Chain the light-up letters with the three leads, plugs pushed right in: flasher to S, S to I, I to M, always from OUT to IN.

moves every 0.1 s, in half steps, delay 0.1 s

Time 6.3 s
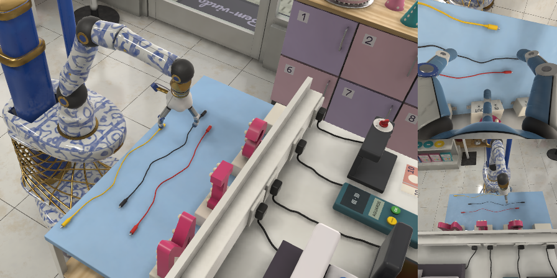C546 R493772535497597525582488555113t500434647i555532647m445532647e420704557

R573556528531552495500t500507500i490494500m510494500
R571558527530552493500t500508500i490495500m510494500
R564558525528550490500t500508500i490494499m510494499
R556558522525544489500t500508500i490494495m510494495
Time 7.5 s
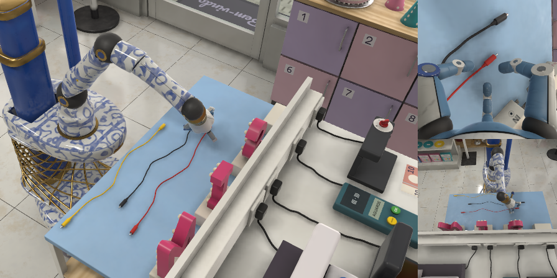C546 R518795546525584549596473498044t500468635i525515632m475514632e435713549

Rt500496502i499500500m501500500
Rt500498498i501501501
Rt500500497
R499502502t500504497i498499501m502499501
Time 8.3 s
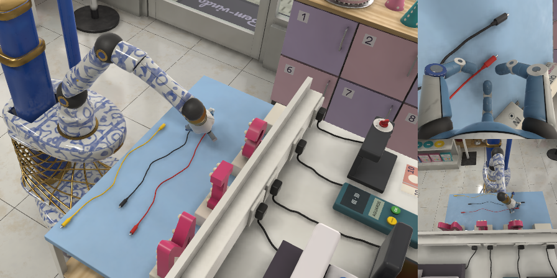C546 R519797547525584549596473498033t500472632i520512632m480512632e435713549

R505522512i496498500
R503520509t500504500i496498500m504498500
R503518505t500504500i496498500m504498500
R501512503t500504500i496498500m504498500
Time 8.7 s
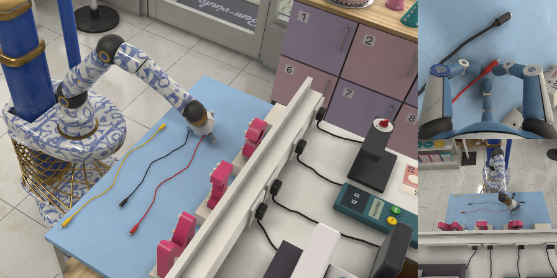C546 R520801549525584549596473498022t500478633i515509632m484509632e437714549

Rt500504500i496498500m504498500
Rt500505500i496498500m504498500
Rt500505500i496498500m504498500
Rt500505500i500500501m504497500
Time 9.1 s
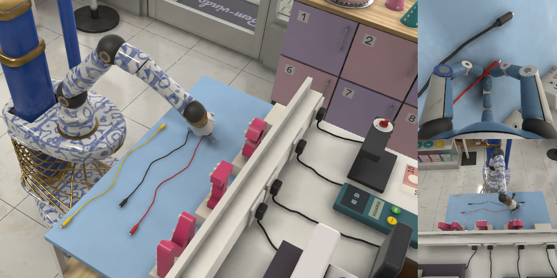C546 R520802549524584549596473498013t500484632i512507632m489507632e437714549

Rt500504500i501500500m504497500
R500500500t500504500m504497500
R500490500t500504500m500500499
R500476500t500501499i498499499m503498498
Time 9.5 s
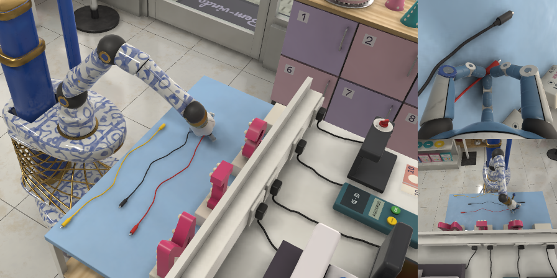C546 R520802549525584549596473498007t500488633i512507632m492505633e437714549

R500464500t500504497i494497497m506496495
R500462500t500504497i493496497m508495495
R500466500i494497497
R500476500i497498499m506496496
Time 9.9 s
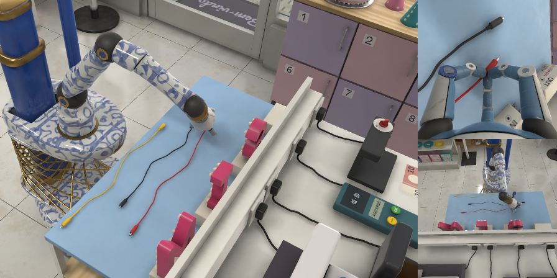C546 R520795549525584549596473498004t500489633i508505630m493505633e435713550

hold
Rm506495496
R500500500
hold
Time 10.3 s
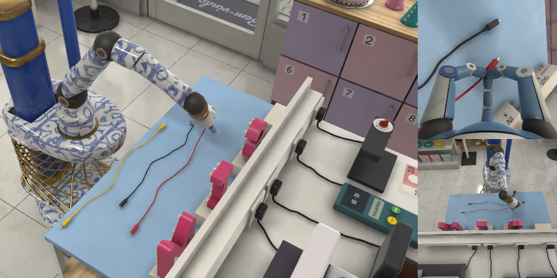C546 R520792549525584549596473498002t500489633i507504630m493505633e435712550

R502498501500506500500t500506496i496498497m508494493
R508494507500516500500t500507496i495497497m510493492
R517486514501528498500
R526480519501540498500
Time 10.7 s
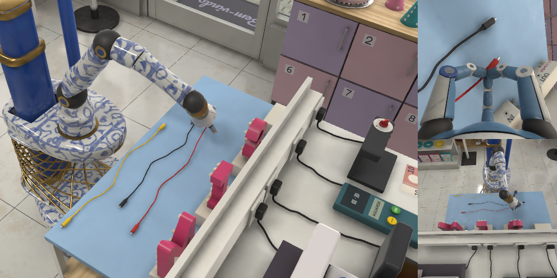C546 R521792550528584547596473491001t500490633i506503630m493506634e434711551

R530480524503548499500t500507495i495498496
R535480528503554499500t500508494i493497495m512491490
R539480529501558496500t500509494i492497495m513491489
R540482532501560496500t500510493i491496494m514490488
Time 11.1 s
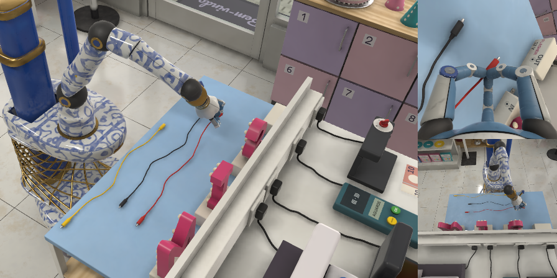C546 R529788555544583535586472457001t500490633i506503630m493506634e429708557

R540488534501560496500
R542494534501560498500
R544498533499560497500t500510493
R546504534499560496500
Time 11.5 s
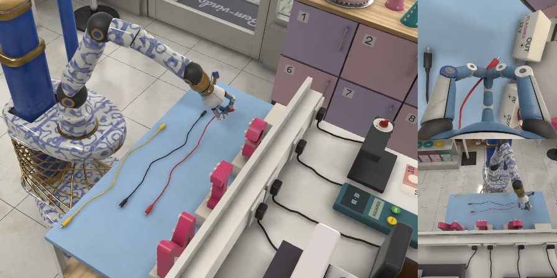C546 R538785561556582514560472425001t500490633i506502630m494506634e427706566

R546506534499560496500
R544510533497560497500e535530600
R545514531497560497500e542544612
R547518530497560495500
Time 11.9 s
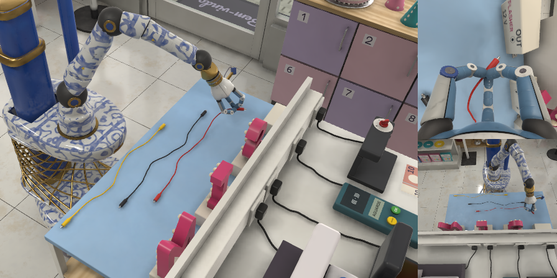C546 R547787568558580489522471407001t500490633i506502630m494506634e433709582

R550520522495558496500
R553524511495552496500
R553528498495538496500
R549530484497520497500
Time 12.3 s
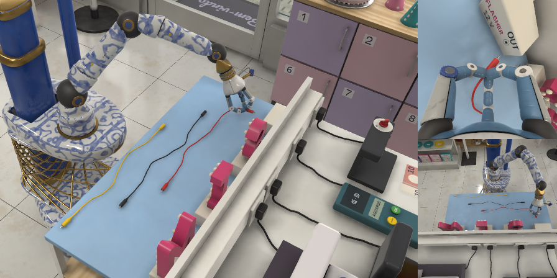C546 R558791571551579466485470406001t500490633i506502630m494506634e444724601

R537522482
R519512487
Rt500509494i492497495m513490489
Rt500508495i494498497m511491491
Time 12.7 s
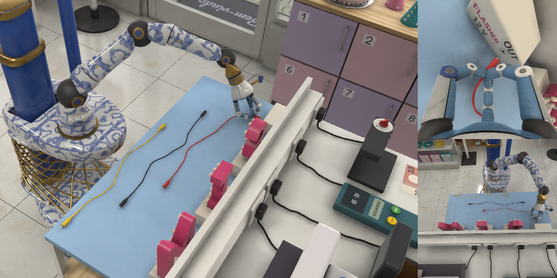C546 R564795568550578463479469407001t500490633i506502630m494506634e453733602

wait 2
Ri494497496
R502498501501502503500
R506496500503504505500
R509494499503504505500
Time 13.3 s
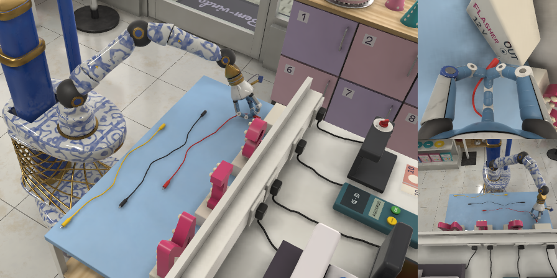C546 R564795568550578463479469407001t500490633i506502630m494506634e453733602

R509496497503504503500
R510498495501504503500
R510498495
R510498495500498500500
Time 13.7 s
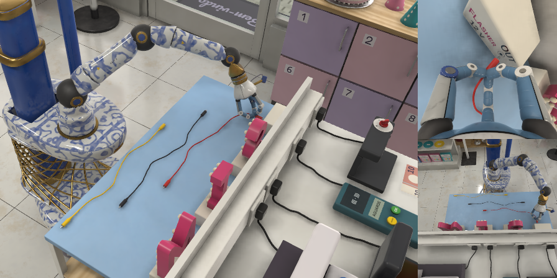C546 R566794568546580462477470407001t500490633i506502630m494506634e456736600

R511500493501494498500
R509500490501492498500
R509498490500490500500t500509494i493497495m513491489
R512500489500492500500t500510493i492496494m514490488
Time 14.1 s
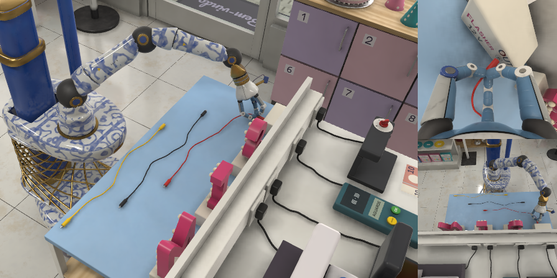C546 R568794567548580464480470407001t500490633i506502630m493506634e457737598

R514500490t500511492i491496493m515489487
R514500488
R514502488i491496493
R509500490
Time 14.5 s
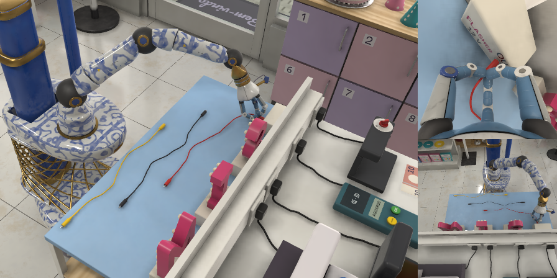C546 R569794566549580466484470406000t500490633i506502630m493505634e458737596

R509500490
hold
hold
R504500495t500510493i493497494m514491488
R501500498t500500498i502503499m503498494
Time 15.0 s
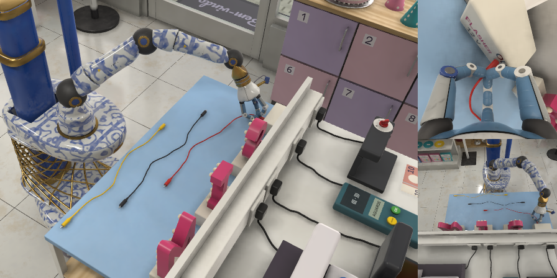C546 R569794566549581466484470406000t500490633i505502630m493505634e458737596

R498498499t500488500i514509502m489506497
R498498499t500483500i518512503m483509499
R493492502t500482501i516510503m482509500
R490486505t500491500m489506501
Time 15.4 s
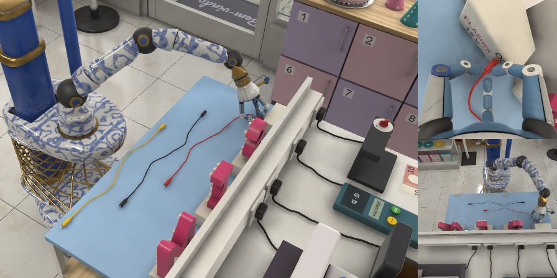C546 R569794566549580466483470406026t500477633i518510632m483511632e458736596

R484474510t500497499m496502500
R475466513500502500500
R453460508499514502500
R432460495499528502500t500501500
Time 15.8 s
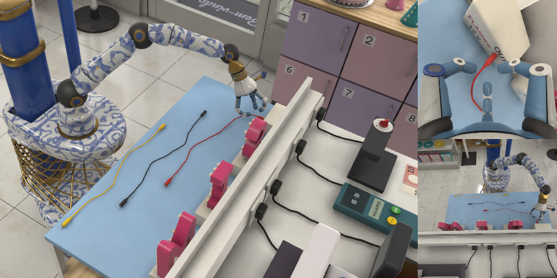C546 R564788568549580465482470406040t500471632i524514633m476514632e454732598

R419472459501542503500
R411488423501552503500
R412498402501556504500
R411502398501558504500
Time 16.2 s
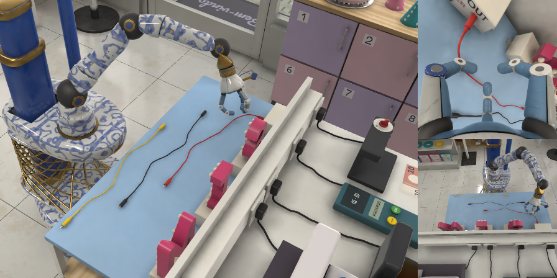C546 R547784557535581453455471416039t500472633i524514633m476514632e446726602

R412502394501558503500
R414502395501558503500
R415502393501558503500
R413504392501558503500
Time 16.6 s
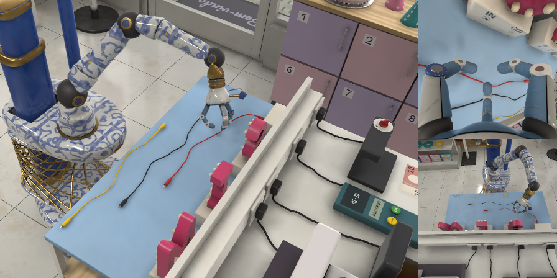C546 R528784535513582445425472440039t500472633i524514633m476514632e445724601

R413504392501558503500
R413502392501558503500
R413506392501558503500e534520458
R414510395502556501500e536522453
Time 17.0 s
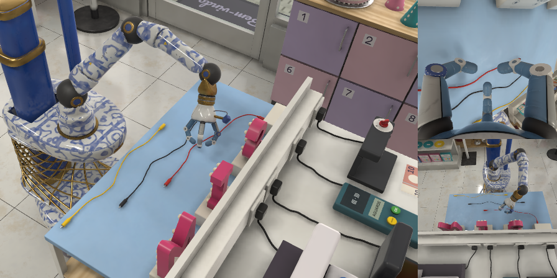C546 R509785512490583446407472475039t500472633i524514633m476514632e449725594

R420524403502548501500
R427536414500538500500
R446546439500522500500
R465544464
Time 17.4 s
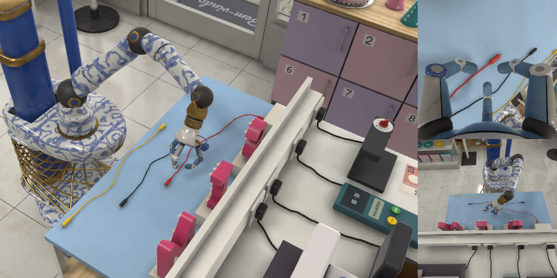C546 R493791493474584453404472505039t500472633i524514633m476514632e456729585

R482528484498502499500
hold
hold
hold
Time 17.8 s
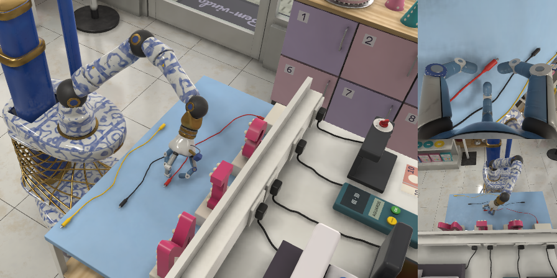C546 R490796490473584453404473507039t500472633i524514633m476514632e457730583

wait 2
R496504499t500505500i496497500m504498500
R493510496
R491518495i496498500m504498500
R490522497502502501500t500503500i495498500m504497500
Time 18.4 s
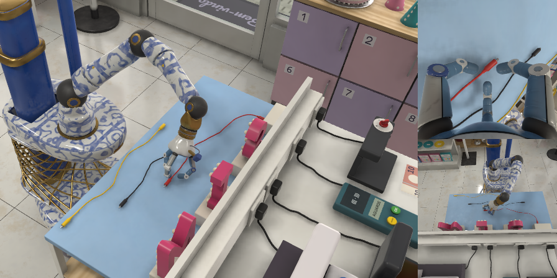C546 R489797490473584453404473507033t500476633i522512633m478513632e457730583

R494520498t500503500i496498500m504497500
R496514499i496497500m504498500
R498508499t500503500i496497500m504498500
Rt500503500i496497500m504498500
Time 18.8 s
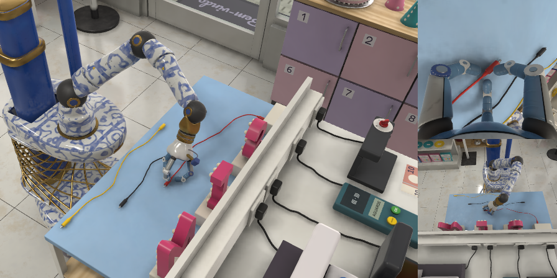C546 R488800489473584453404473507024t500479632i517510633m482510632e458731582

Rt500504500i495498500m504498500
Rt500504500i495498500m504498500
Rt500504500i495498500m504497500
Rt500504500i500499500m504497500
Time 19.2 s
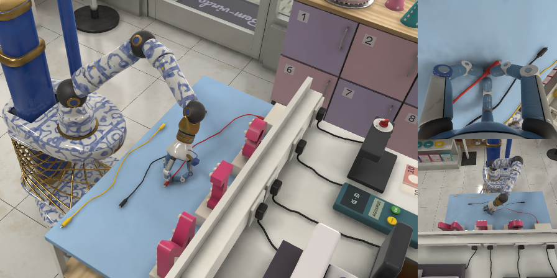C546 R488801489473584453404473507015t500483632i512507633m487508633e458731583

Rt500504500i501500500m504497500
R500502500t500504500i501500500m504498500
R501492498t500504500m502499500
R501482498t500504501m500501500
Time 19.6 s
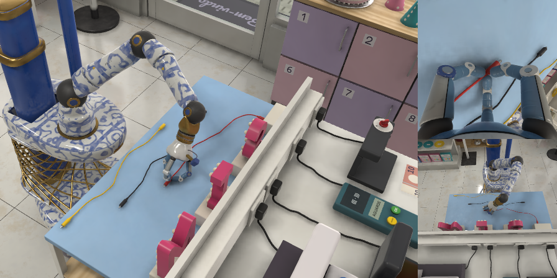C546 R488801489472584453404472507008t500488632i512507632m491505633e458731583

R498468499t500500499m502499499
R500460500t500501498i497498498m505497496
R500464500t500503497i494496496m508494494
R500474500t500504497i493496495
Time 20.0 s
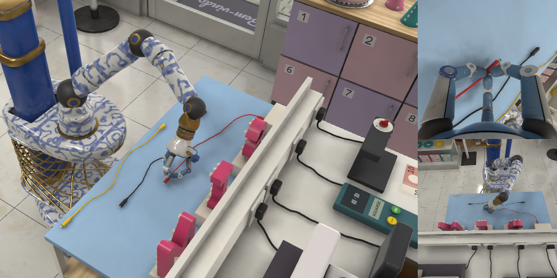C546 R488795489472584453404473507007t500489632i512507632m492505633e456729582

R500484500t500505497
Rt500505497i497498499m507495495
hold
hold
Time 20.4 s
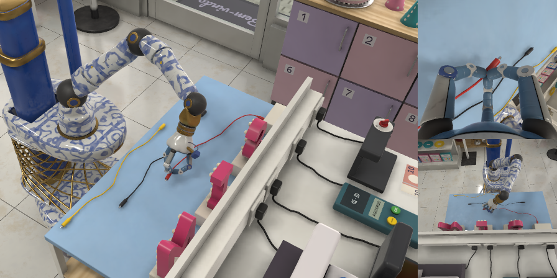C546 R488792489472584454404472507002t500490632i507504629m493505632e456728582

R509494511500490500500t500508495i494497496m511492491
R522488524500478500500t500509494i492496495m512491490
R534482538498464499500m513491489
R544480548498454499500t500509494
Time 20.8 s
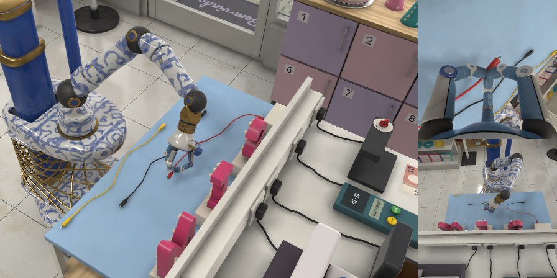C546 R490790491476584451404472500001t500490632i506503629m493506633e454727584

R551478558500448500500
R556482562500444500500
R557486564500442500500
R559490565500442500500
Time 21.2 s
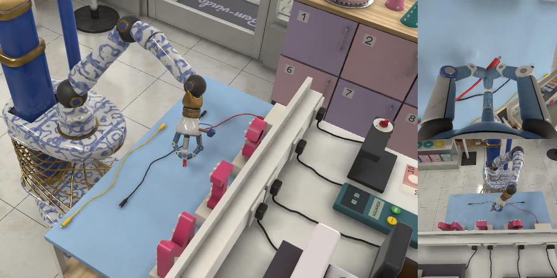C546 R501786502495584445410472466001t500490632i506503629m493506633e445720591

R558494563500442500500
R558500563500442500500
R558504563501442498500
R560508563501442498500
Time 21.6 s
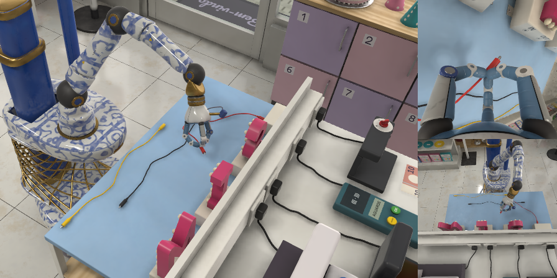C546 R514785516517583448433471432001t500490632i506503629m494506633e437714592

R558512561501440498500
R560518557501442498500
R566526542501454498500
R574534526501466498500
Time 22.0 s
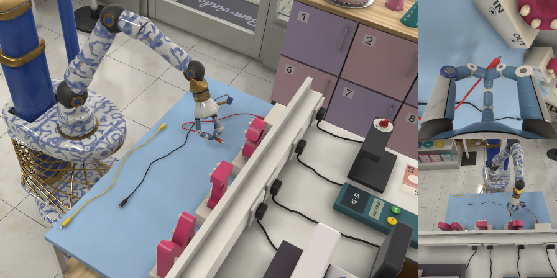C546 R527788529538583459467471410001t500491632i506503629m494506633e433711588

R566534504503482499500
R549528486
R526516485
R509506492501500498500
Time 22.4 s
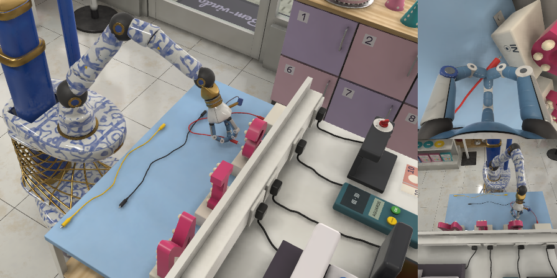C546 R540794532543583465481471406001t500491632i506503629m494506633e442716584

hold
hold
hold
R501500498
R503500497
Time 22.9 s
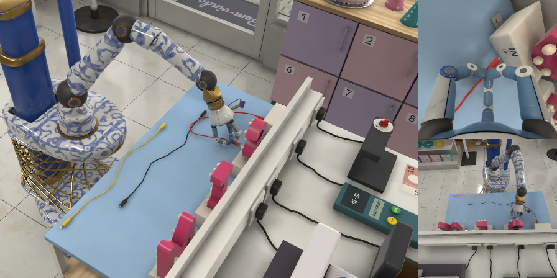C546 R542795531544583466481471406001t500491632i506503629m494506633e443717583

R506500496500502500500
R508498494500504500500
R511498493500504500500
R511500493
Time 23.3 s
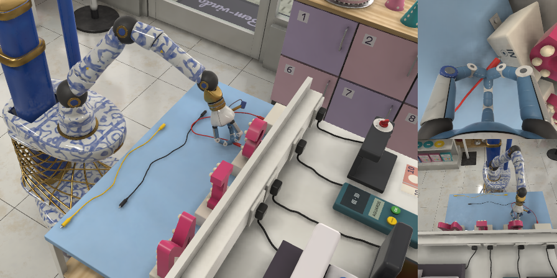C546 R543795530544583465479471406001t500490632i506503629m494506633e445718583

R510500495
R508500494500498500500
R509500492500494500500
R511498491500490500500
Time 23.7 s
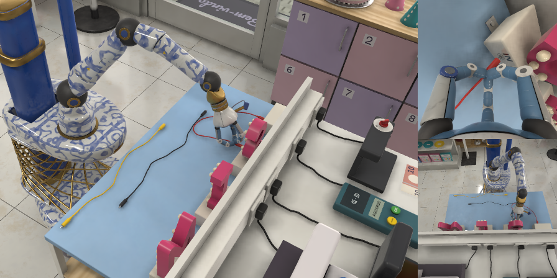C546 R545795529543583465479471406001t500490632i506503629m493506633e446719582

R511498491501490498500
R513500492
R516500488498496499500
R516500488
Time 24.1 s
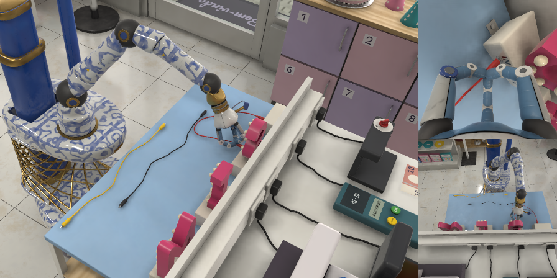C546 R546795528545583468484472405001t500490632i506502629m493505633e447719579

R513502492
R511500491501500498500
hold
hold
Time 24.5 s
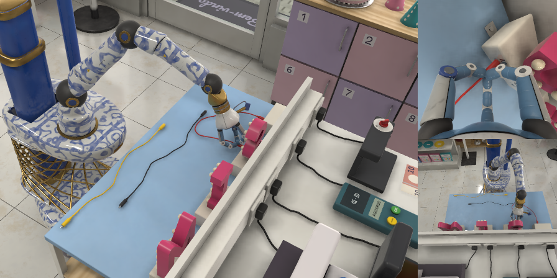C546 R547795528545583468486471405001t500489632i505502629m492504633e447719579

R506500496i495498496m513493490
R503500499t500501498i502503500m504498495
R500500500t500489500i513509503m490506499
R498500499t500483500i518512504m484509500
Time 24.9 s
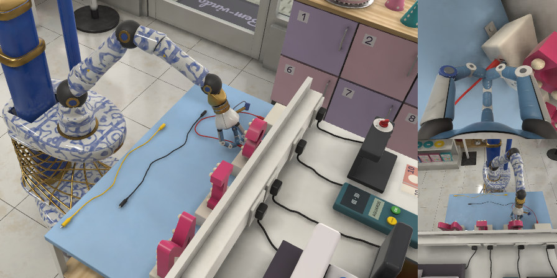C546 R547795528546583468485472405002t500489632i506503629m492505633e447719579

R495494503t500482501i517510504m482510501
R492486504t500491501i514508503m489506501
R485478508500494500500i507504501
R477470512500484500500i502501500
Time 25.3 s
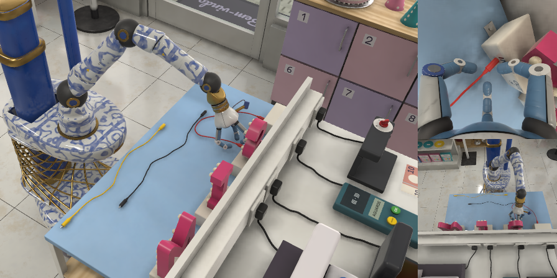C546 R546793528546583468486471405040t500472633i524514633m476514633e446718579

R467462517500466500500
R461460523501448503500t500500499i499499500
R456466532502440501500
R455480542502438501500
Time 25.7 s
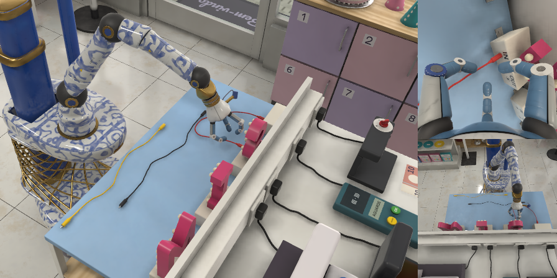C546 R539786533553583482513471405041t500472633i525514633m475514633e435710573

R457490549502438501500
R459496550502438501500
R461500550502438501500
R462502553501438503500
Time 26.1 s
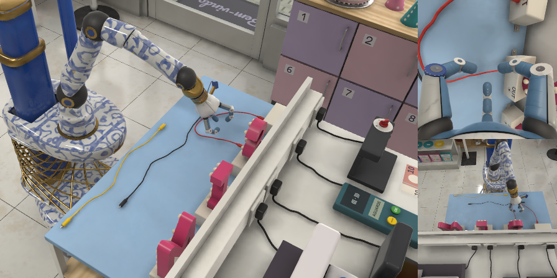C546 R530784543555583506552471420041t500472632i525514633m475514633e424704565

R462506553501438503500
R463510551502438501500
R463514551504438501500
R465518550503438503500
